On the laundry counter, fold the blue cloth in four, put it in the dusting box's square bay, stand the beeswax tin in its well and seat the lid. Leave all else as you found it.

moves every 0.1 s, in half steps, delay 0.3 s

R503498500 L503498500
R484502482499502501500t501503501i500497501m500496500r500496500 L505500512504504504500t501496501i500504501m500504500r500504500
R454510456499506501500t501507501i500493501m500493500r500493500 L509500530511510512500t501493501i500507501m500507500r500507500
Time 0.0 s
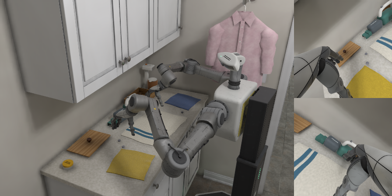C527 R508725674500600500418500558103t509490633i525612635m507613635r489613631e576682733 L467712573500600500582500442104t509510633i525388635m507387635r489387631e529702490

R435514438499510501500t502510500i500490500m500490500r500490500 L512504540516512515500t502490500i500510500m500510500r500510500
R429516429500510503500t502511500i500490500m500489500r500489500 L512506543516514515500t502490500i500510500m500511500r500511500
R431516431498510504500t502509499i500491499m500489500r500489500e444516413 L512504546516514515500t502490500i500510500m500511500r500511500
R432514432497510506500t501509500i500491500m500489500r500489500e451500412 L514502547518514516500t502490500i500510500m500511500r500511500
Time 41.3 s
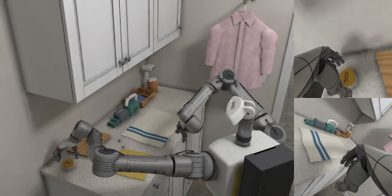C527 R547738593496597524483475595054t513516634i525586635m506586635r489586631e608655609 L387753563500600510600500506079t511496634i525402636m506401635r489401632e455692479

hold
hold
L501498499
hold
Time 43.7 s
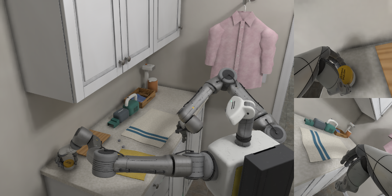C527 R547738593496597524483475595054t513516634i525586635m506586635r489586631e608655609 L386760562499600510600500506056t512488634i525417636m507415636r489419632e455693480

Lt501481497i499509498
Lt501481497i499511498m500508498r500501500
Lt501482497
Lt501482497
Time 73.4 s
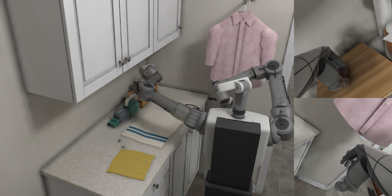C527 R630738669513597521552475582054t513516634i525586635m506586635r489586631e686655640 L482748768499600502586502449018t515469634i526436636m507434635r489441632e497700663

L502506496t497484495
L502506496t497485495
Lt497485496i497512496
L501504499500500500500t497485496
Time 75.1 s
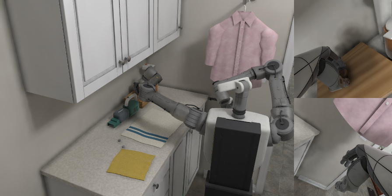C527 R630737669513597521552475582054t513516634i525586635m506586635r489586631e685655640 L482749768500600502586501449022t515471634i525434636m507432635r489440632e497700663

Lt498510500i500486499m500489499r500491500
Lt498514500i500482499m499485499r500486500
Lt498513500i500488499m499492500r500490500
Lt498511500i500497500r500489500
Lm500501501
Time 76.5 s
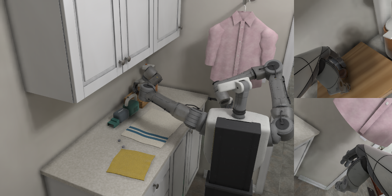C527 R630738669513597521552475582054t513516634i525586635m506586635r489586631e685655640 L482748768500600502586501449046t513481634i525419635m506419635r489419632e497700663

L549456474m500498500
L571464462
L581472455
L585476454e497484494
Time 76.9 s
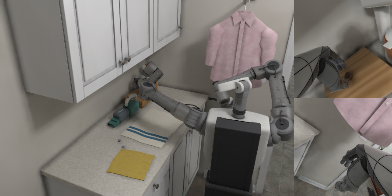C527 R630737669513597521552475582054t513516634i525586635m506586635r489586631e685655640 L486738766499600502586502450035t515474633i524423635m506422635r489419632e496696662

L587476456
L585476454
L587478453
L570482463
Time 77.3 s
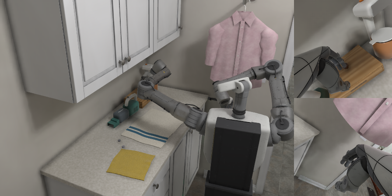C527 R630737669513597521552475582054t513516634i525586635m506586635r489586631e685655640 L503732758499600503586502450043t514479634i525419635m506420635r489419632e494692659

L536490480
hold
hold
hold
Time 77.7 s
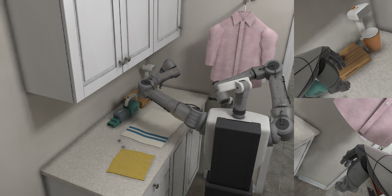C527 R630737669513597521552475582054t513516634i525586635m506586635r489586631e685655640 L518728750499600503586502449043t514479634i525419635m506420635r489419632e495691659

hold
hold
hold
hold
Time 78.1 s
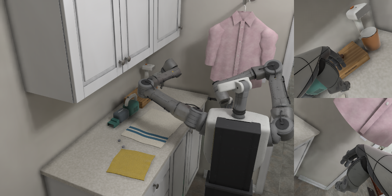C527 R630738669513597521552475582054t513516634i525586635m506586635r489586631e685655640 L518728750499600502586501449043t514479634i525419635m506420635r489419632e495691659

hold
hold
hold
hold
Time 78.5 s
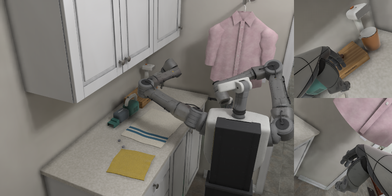C527 R630737669513597521552475582054t513516634i525586635m506586635r489586631e685655640 L518728750499600502586501449043t514479634i525419635m506420635r489419632e495691659

hold
hold
hold
hold
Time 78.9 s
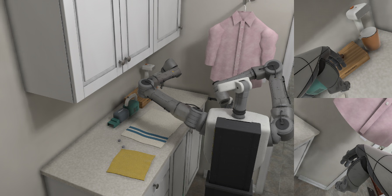C527 R630737669513597521552475582054t513516634i525586635m506586635r489586631e685655640 L518728750499600502586501449043t514479634i525419635m506420635r489419632e495691659

done
